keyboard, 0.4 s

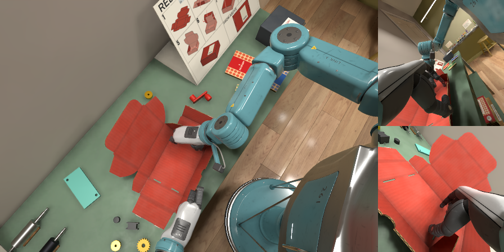R -10 754 189, -1 100 -1, -96 -1 28, 36, tips 15 12 124, 14 81 125, 6 44 71. L 15 694 18, 18 87 46, -32 50 -81, 30, tips 16 -16 107, 16 -78 108, 6 -44 74. Base. Camera 770, 0 95 32, 100 0 0

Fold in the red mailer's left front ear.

R> z3 middle 0 0 1 L> a8 f29 w2
